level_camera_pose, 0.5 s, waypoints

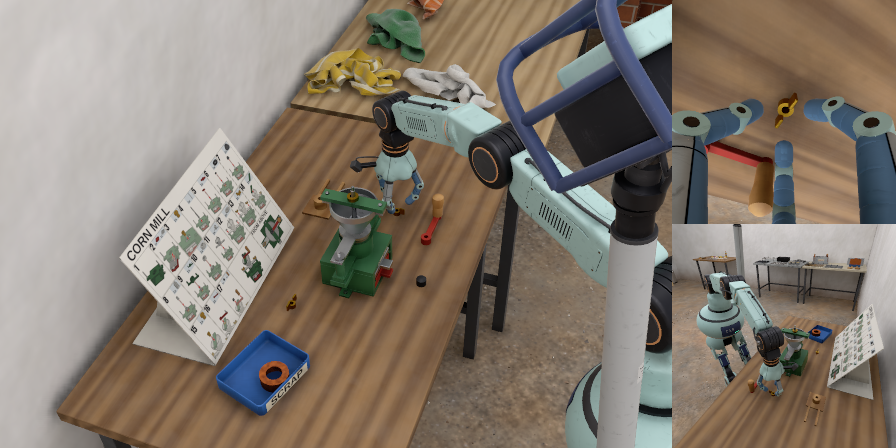R 70 1232 1420, 0 100 0, 42 0 91, 41, tips 0 -29 146, 24 14 147, -25 15 147. Base. Camera 2075, -4 67 74, 100 6 0
R517808605500600500542500591041t500500500i500500500m500500500 B500500500

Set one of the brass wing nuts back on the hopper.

R518815605500600500543500591042m501500500 B499500500
